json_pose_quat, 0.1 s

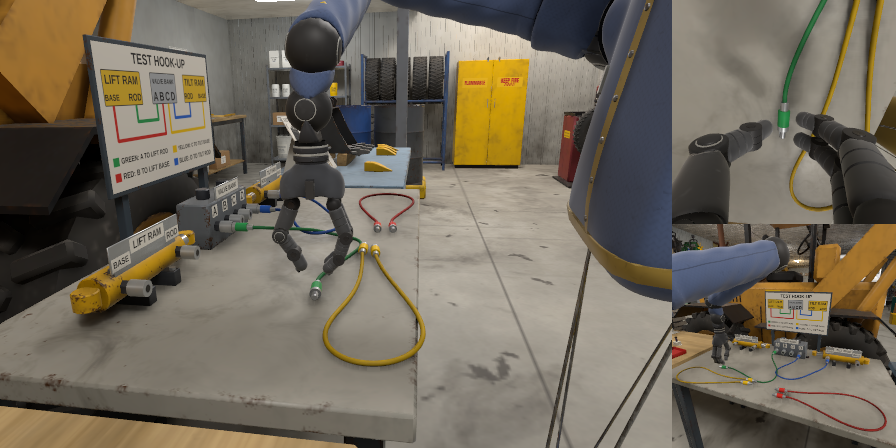R 598 12 66, -1 0 -100, -97 -24 1, 28, tips 0 -26 177, 15 25 178, -15 24 178. Base. Camera 332 758 354, 28 -92 -27, -96 -28 -2
{"arm": {"position": [0.598, 0.012, 0.066], "rotation": [0.003, 0.789, -0.614, -0.004], "gripper": 0.028, "thumb": [0.000, -0.026, 0.177], "index": [0.015, 0.025, 0.178], "middle": [-0.015, 0.024, 0.178]}, "base": [0.000, 0.000, 0.000]}

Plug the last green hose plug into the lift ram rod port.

{"arm": {"position": [0.599, 0.012, 0.043], "rotation": [0.003, 0.791, -0.612, -0.004], "gripper": 0.029, "thumb": [0.000, -0.027, 0.176], "index": [0.015, 0.024, 0.178], "middle": [-0.015, 0.025, 0.178]}}
